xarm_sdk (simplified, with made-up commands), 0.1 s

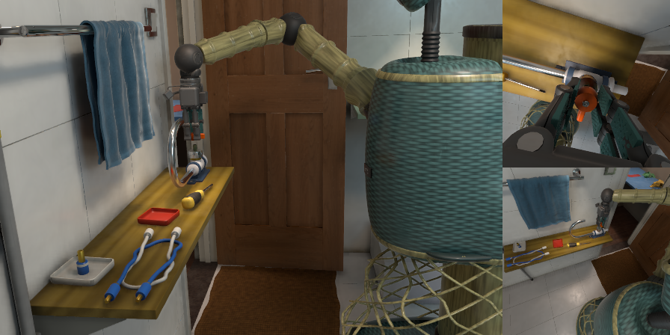R 675 -291 143, 0 0 -100, -20 -98 0, 29. Base. Camera 573 1246 457, -5 -96 -27, -100 6 -4
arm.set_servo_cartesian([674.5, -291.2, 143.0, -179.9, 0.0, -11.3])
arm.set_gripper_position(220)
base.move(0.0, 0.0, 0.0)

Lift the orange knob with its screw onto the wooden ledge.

arm.set_servo_cartesian([672.4, -291.7, 143.7, -179.8, 0.0, -13.3])
arm.set_gripper_position(0)
